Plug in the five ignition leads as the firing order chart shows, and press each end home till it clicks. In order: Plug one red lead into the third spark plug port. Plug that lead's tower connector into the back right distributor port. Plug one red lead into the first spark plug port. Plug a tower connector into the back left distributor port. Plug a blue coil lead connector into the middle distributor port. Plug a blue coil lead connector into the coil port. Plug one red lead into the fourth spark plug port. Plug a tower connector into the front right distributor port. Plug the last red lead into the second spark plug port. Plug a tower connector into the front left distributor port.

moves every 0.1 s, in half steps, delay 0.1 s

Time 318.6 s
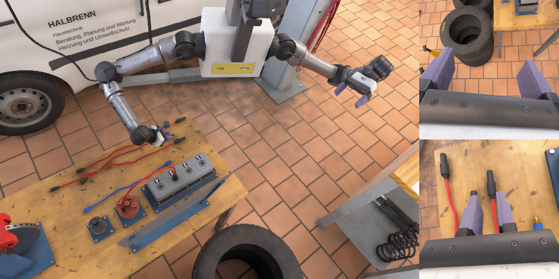C558 R482795436566562542554500416023e409741481 L664701433435555447454527584094e699739508

hold
hold
R512514508500500500512
R525532516
R539554523
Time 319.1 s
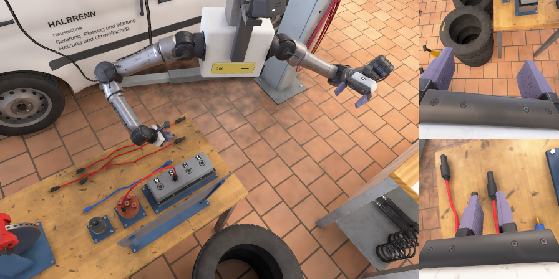C558 R483796436566562542554500416023e409741481 L663701433435555447454527584094e699739509

R544566524
R536566520
R522556513
R508540505
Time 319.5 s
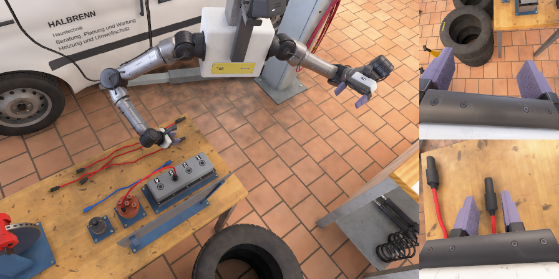C558 R491808441566561543554500416035e414751482 L664701433435555447454527584094e699739508

R503524501
R501510502
R500504500
hold
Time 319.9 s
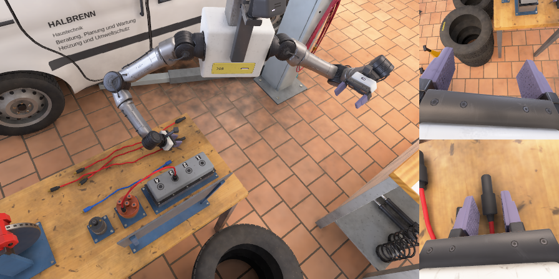C558 R492814442566562542554500416035e416755483 L664701433435555447454527584094e699739508

hold
R500498500500500500465
hold
R500500500
hold
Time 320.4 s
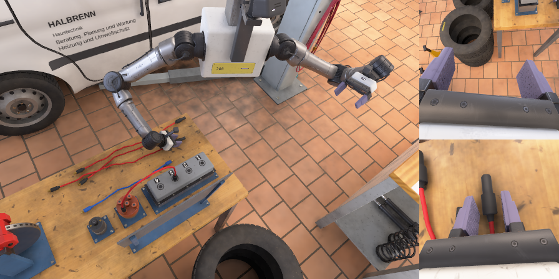C558 R492814442566562542554500416035e416755482 L664701433435555447454527584094e699739508

hold
hold
R500496500
R500480500
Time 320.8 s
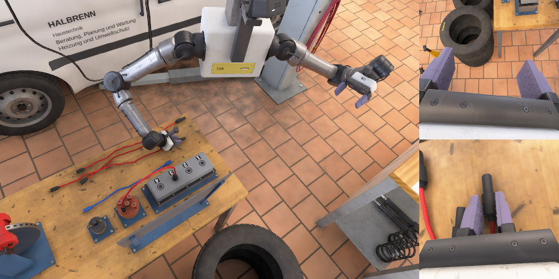C558 R492814442566562542554500416020e416755482 L664701433435555447454527584094e699739508

R502464499498500501500
R504458494490494506500
R508462488481490512500
R515466483473486515500
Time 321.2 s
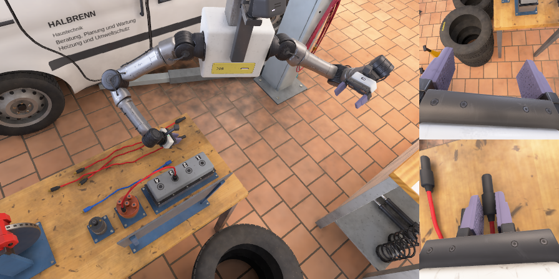C558 R492809441565564541555499416020e414752482 L663701433435555447454527584094e699739508

R518468480472484515500
R522466479470484518500
R523466476470486518500
R522468474469486519500
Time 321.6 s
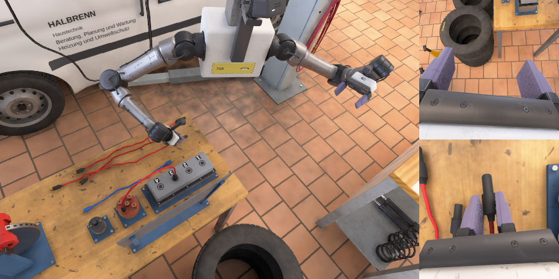C558 R496802437552578534564490424020e414749478 L663701433435555447454527584094e699739508

R522468474470484518500
R524468474471484520500
R526470473471484520500
R525470471469484519500
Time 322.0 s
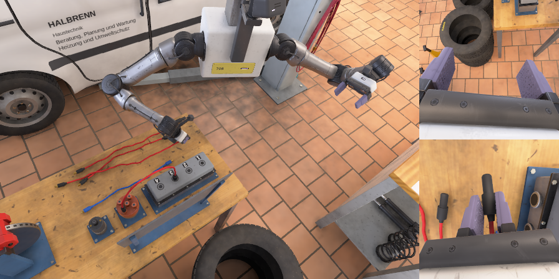C558 R501795432538590520574484435020e417752471 L663701433435555447454527584094e699739508

R525470471470484518500
R525468471470484518500
R525470471470484518500
R527470470469484519500
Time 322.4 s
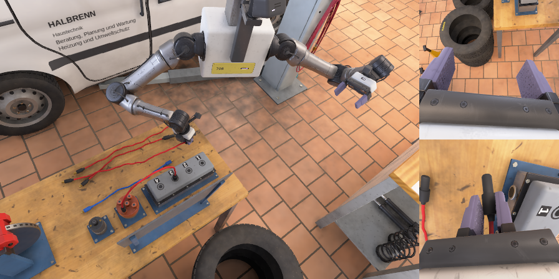C558 R506788426524597503583481448020e423755463 L663701433435555447454527584094e699739508

R527470470469484519500
R527468470470484518500
R527470470470486518500
R529470469469486520500
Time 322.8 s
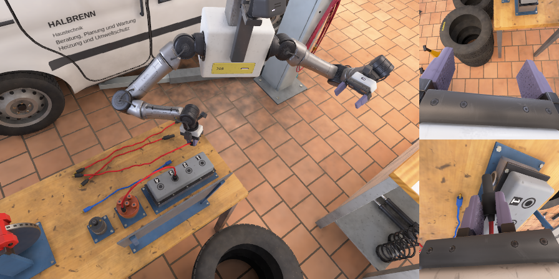C558 R512782420512598483591482462020e431758453 L664701433435555447454527584094e699739508

R529470469469484520500
R531472469470484518500
R532478466470484518500
R530488462470484518500
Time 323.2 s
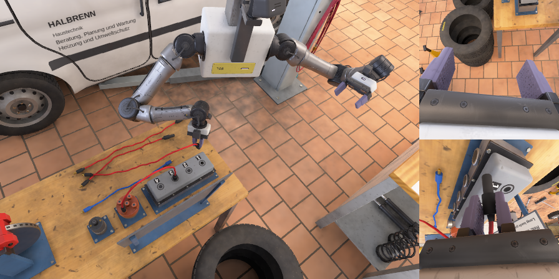C558 R518776413502593463596488475020e440758444 L664701433435555447454527584094e699739508

R527496459470484518500e531490469
R519502460472486517500
R509506462478488515500
R501510465486494508500
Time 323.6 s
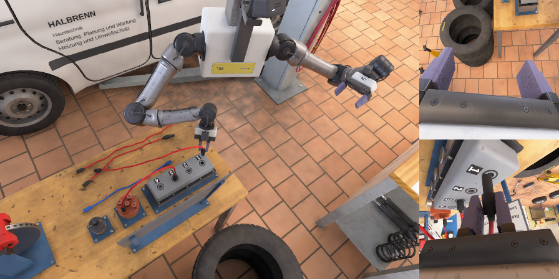C558 R523775405496583444599497488020e447757438 L664701433435555447454527584094e699739509

R498510468494498502500
R498508479
hold
R500500500
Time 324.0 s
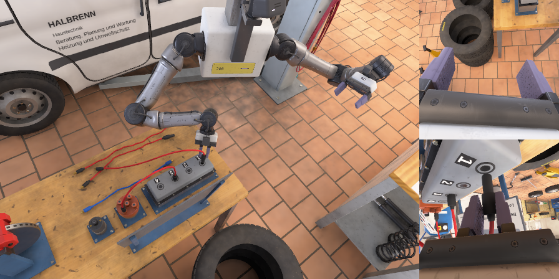C558 R523777399494579439600500491020e447757437 L664701433435555447454527584094e699739509

hold
hold
R498504501499500503500
R499510503497500503500
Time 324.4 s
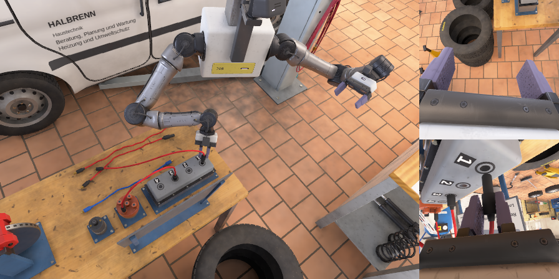C558 R523777399495579439600500491020e447757437 L664701433435555447454527584094e699739508

R499514503
R500512500
R499512498
R500514500
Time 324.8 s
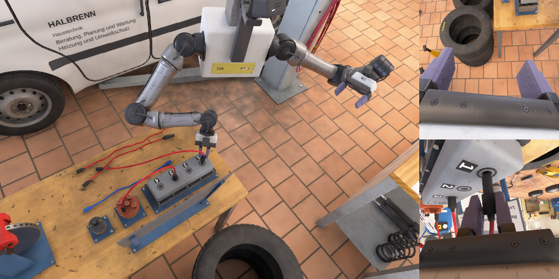C558 R523779399493578438600501491020e446758438 L664701433435555447454527584094e699739508

R500524500
R500532500
R500536500e498506507
R500536500
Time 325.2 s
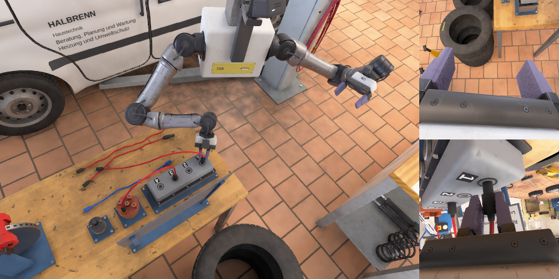C558 R523783399494578438600501491020e446759439 L664701433435555447454527584094e699739508

R500532500
R499528503
hold
hold
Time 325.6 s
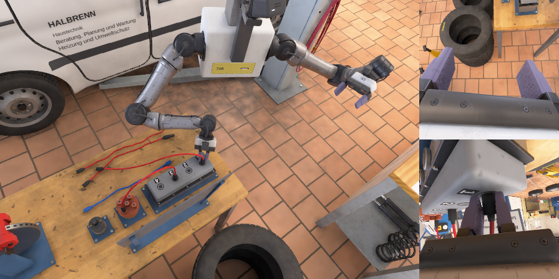C558 R523787399494577437600501491020e446760441 L663701433435555447454527584094e699740508

R501510502
R501504502
hold
hold
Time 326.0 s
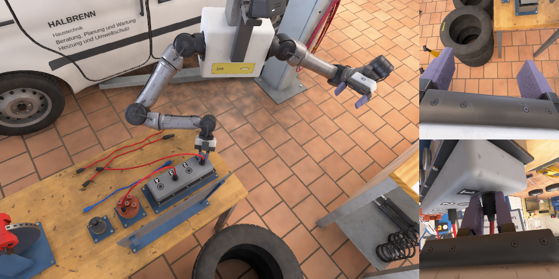C558 R523787399494578437600501491020e446760440 L663701433435555447454527584094e699740508

R501504502503500501511
hold
hold
hold
R500500500
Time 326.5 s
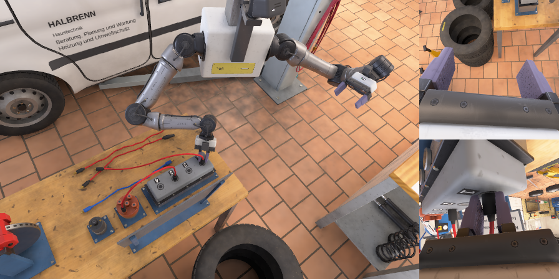C558 R523788399493578438600501491025e446760440 L663701433435555447454527584094e699739508

hold
R499498503
R502494521
R500490539503498501500
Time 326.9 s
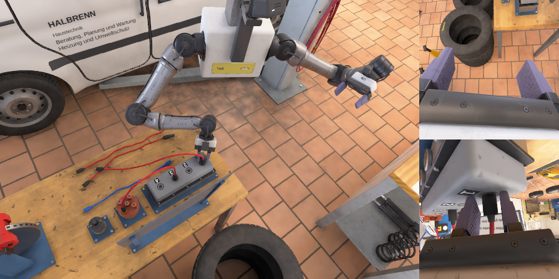C558 R523788399493578438600501491031e446760440 L664701433435555447454527584094e699739508

R482488548506492504500
R458490546509488512500
R433496537514482518500
R418504526519476521500e424444530
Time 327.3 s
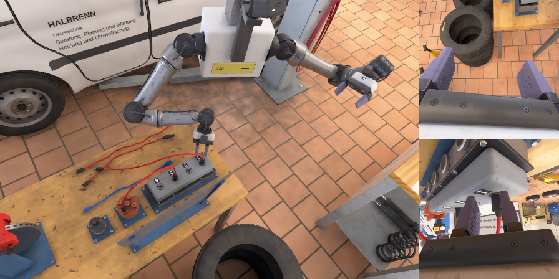C558 R520785408493580441600505496031e442759443 L664701433435555447454527584094e699739508

R409508514519474522500e419432536
R407508508519474522500e425432540
R410510505519474522500e433436543
R410510505519474522500
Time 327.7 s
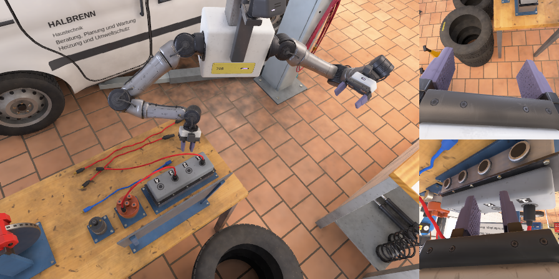C558 R501787412490586450597520515031e426747450 L663701433435555447454527584094e699739508

R409510503519476522500
R406510502519476522500
R406508502519474522500
R407508504519474522500
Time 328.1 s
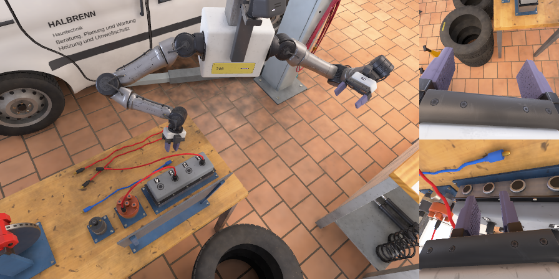C558 R482789412484590460588532536031e415734460 L664701433435555447454527584094e699739508

R409510503519476522500
R408510501519476522500
R408508501519474522500
R408508501519474522500
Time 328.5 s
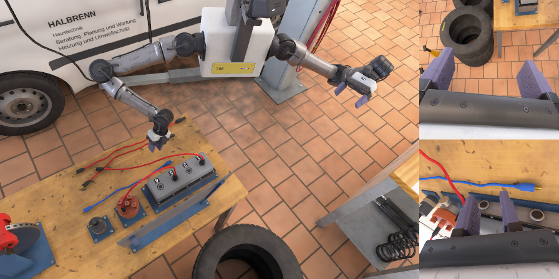C558 R463791413475592469573538556031e408725469 L664701433435555447454527584094e699739508

R406508500520474524500
R408508499520474524500
R409506497519476522500
R407506493518476523500
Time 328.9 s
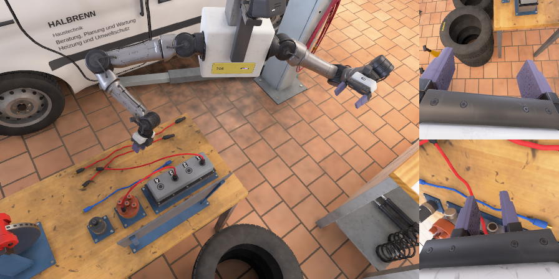C558 R444792413465591477554540574031e405718475 L664701433435555447454527584094e699739508

R407504487518474523500
R410502483519474522500
R411500476519474522500
R415498469519474522500
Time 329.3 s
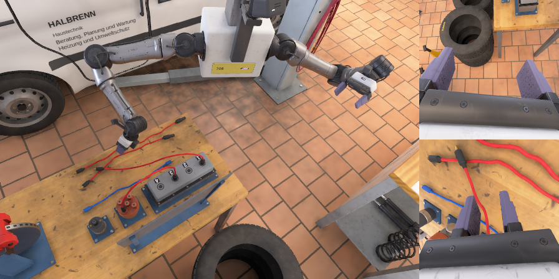C558 R424793410455587481533536587031e404715478 L664701433435555447454527584094e699739508

R428496464516478519500
R443494464513482516500
R461494470510486513500
R472496479508490510500
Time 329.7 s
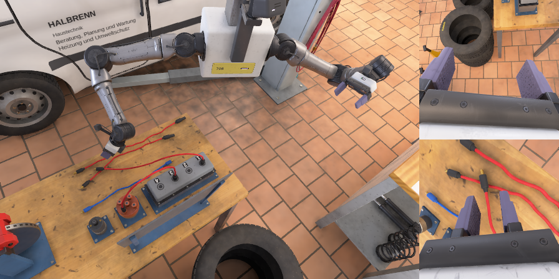C558 R409793403445582484514528595031e404717477 L663701433435555447454527584094e699739508

R486498486504494505500
hold
R500500500
hold
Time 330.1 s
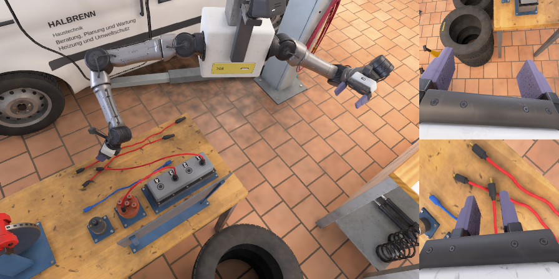C558 R405792400443580484508525597031e405718475 L664701433435555447454527584094e699739508

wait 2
R493512494504498500500
R485526489511498500500
R478542483517496500500e513522467
R477550479523494498500
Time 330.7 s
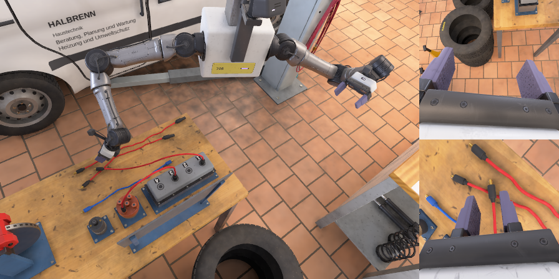C558 R403795399443581486507522597031e405719474 L663701433435555447454527584094e699739508

R477558479525494497500
R482562486523494498500
R491556493517496500500
R497546497511498500500
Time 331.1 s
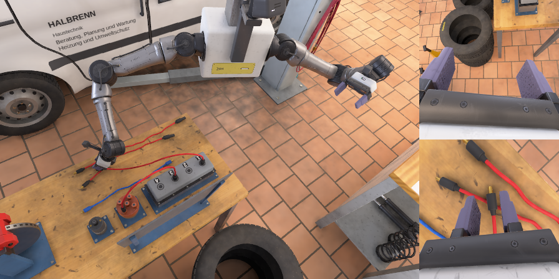C558 R399806395444583497503505600031e410726465 L663701433435555447454527584094e699739508

R502532499
R500518500502498499500
R500508500
R500504500500500500500
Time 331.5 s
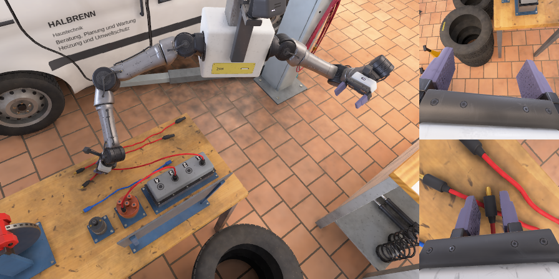C558 R399814395445583501502500600031e412731462 L664701433435555447454527584094e699739508

hold
hold
R500498500500500500468
hold
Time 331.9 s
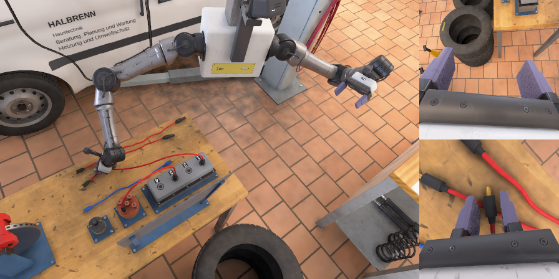C558 R399814395445583501502500600031e412731462 L664701433435555447454527584094e699739508

hold
hold
hold
hold
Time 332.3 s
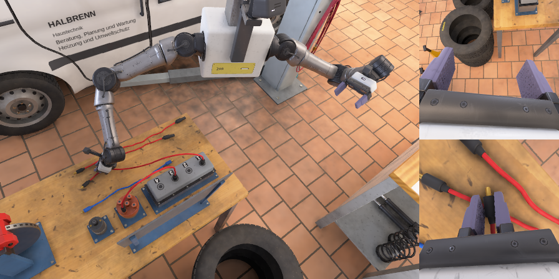C558 R399814395445583501502500600017e412731462 L664701433435555447454527584094e699739508

R500498500
R500480500
R499462498499502498500
R506458493493508492500
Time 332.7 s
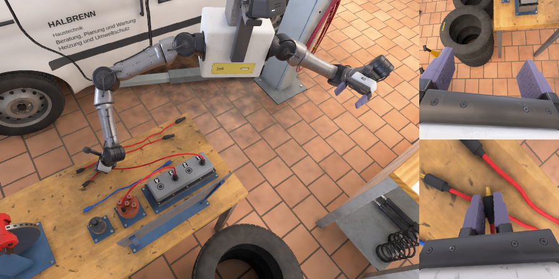C558 R399811395445583501502500600016e412730462 L664701433435555447454527584094e699739508

R516462487486516486500
R528466483482522481500
R534468478481524479500
R537470475481524478500
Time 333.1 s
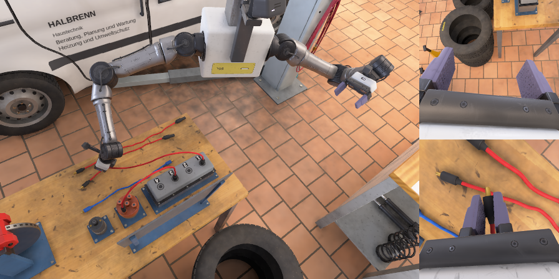C558 R403804392454589499514509599016e410726464 L664701433435555447454527584094e699739508

R541472473479524478500
R543476473479524478500
R543476473479526478500
R542478471481524478500
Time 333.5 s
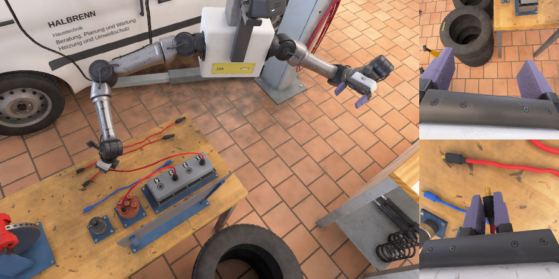C558 R411798387467594492534520592016e410725465 L664701433435555447454527584094e699739508

R542476471481524478500
R544478470479524478500
R544478470479524478500
R544478470481524478500
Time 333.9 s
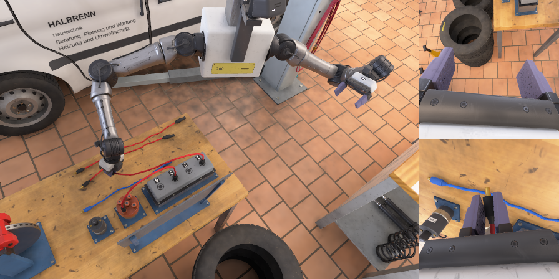C558 R420793381480596482553526581016e410724464 L663701433435555447454527584094e699739508

R542478469481524478500
R541478467479526478500
R539478468479526478500
R539476468479524478500
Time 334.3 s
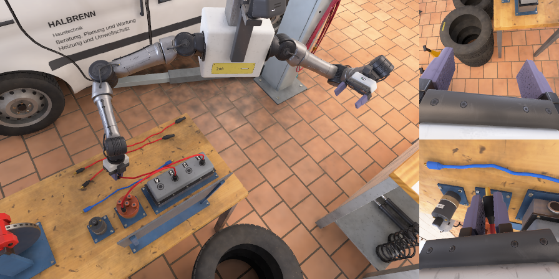C558 R429789374491595471571526565016e410725463 L663701433435555447454527584094e699739508

R538476466479524478500
R539478463479524478500
R539478463479524478500
R538478464481524479500
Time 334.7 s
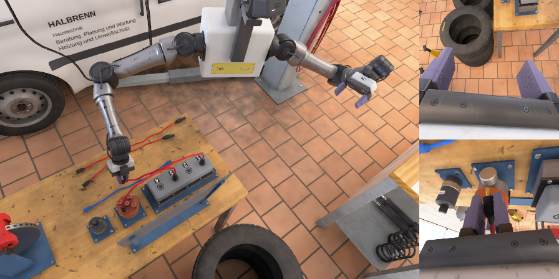C558 R437784367500591458585523548016e411725462 L663701433435555447454527584094e699739508

R535478463481524479500e508504486
R533478459479524478500
R533480457479524478500
R533482457479524478500
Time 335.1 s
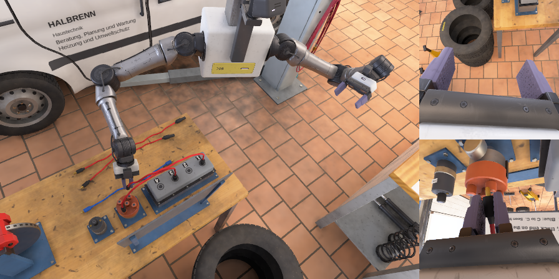C558 R445779359505583445595514529016e412727460 L663701433435555447454527584094e699739508

R530484456479524478500
R525492458482522481500
R515498462485518484500
R510504464490512491500
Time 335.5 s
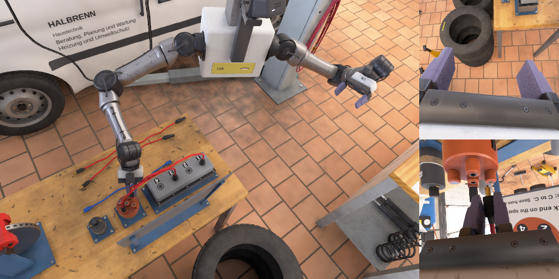C558 R450777350506574433599503512016e416731456 L664701433435555447454527584094e699739508

R505508468
R503506480
R501502491
hold
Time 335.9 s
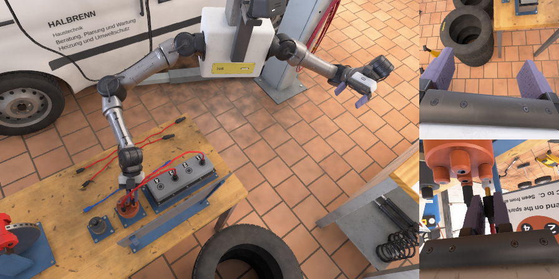C558 R452778344506572431600500508016e419734452 L664701433435555447454527584094e699739509

hold
hold
R502506499499500498500
R501510497
R502514499
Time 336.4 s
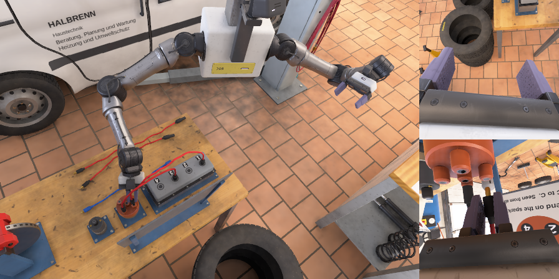C558 R452778344506572431600500508016e419735452 L664701433435555447454527584094e699739508

R502512499
R500512500
R500514500
R500522500
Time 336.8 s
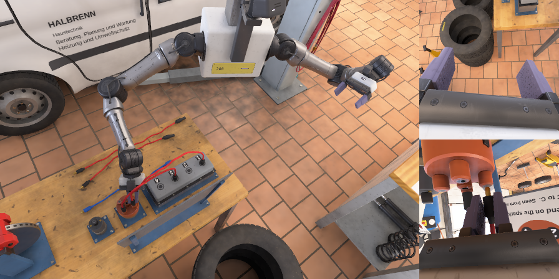C558 R452781344506572431600499508016e420736452 L664701433435555447454527584094e699739508

R500528500
R500530500500500500500
R500526500
hold
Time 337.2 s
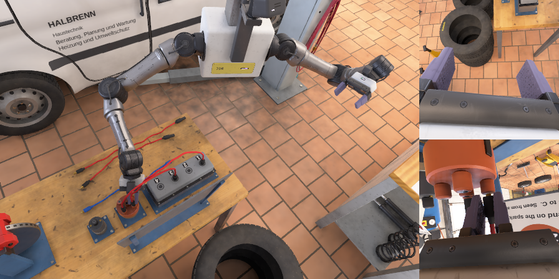C558 R451784344506571430600499508016e420737452 L663701433435555447454527584094e699739508

hold
R503510501
R503504501
hold
hold
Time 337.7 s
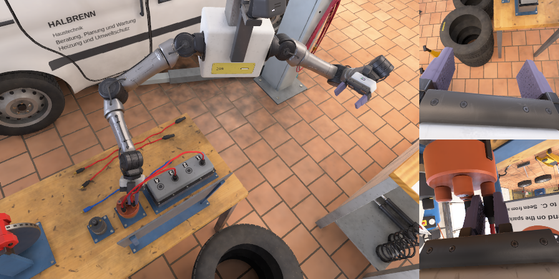C558 R451785344506571430600500508016e420738452 L663701433435555447454527584094e699740508

R503504501502500499510
R503504501502500499507
hold
hold
hold
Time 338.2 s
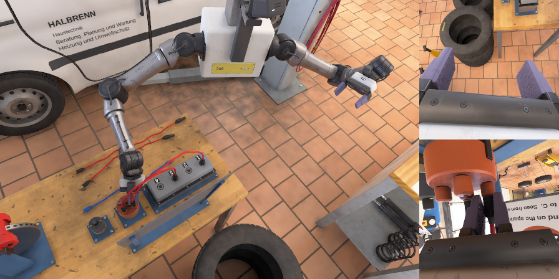C558 R452785344506571430600500508020e420738452 L663701433435555447454527584094e699739508

hold
R499498503
R496492519
R495488536
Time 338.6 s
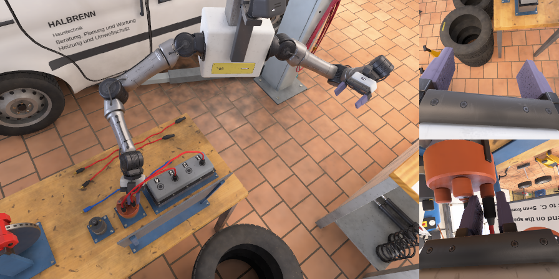C558 R452785344506571430600500508023e421738452 L664701433435555447454527584094e699739508

R491488542503494507500
R489490539508488514500
R487492527510482520500
R484494519512478525500
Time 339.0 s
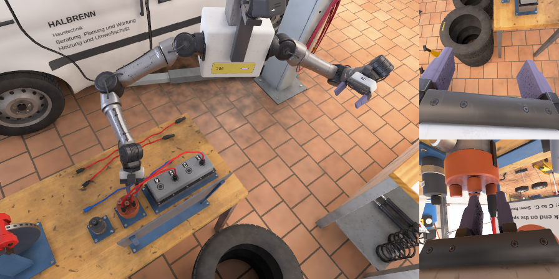C558 R450783353505574433599506514023e416734457 L663701433435555447454527584094e699739508

R480496514513476527500
R476498511513476527500
R473500508513476527500
R474500506513476527500
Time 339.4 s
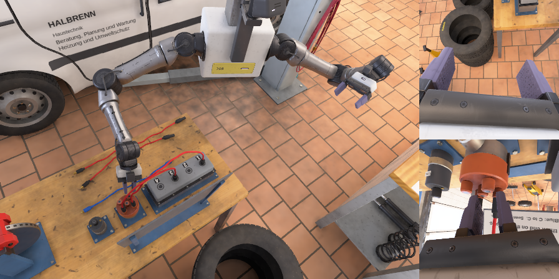C558 R445782355501580440592523532023e414730458 L664701433435555447454527584094e699739508

R473500502513476529500
R472500500513478529500e503484486
R474502499513478527500e504488488
R471502498513478527500
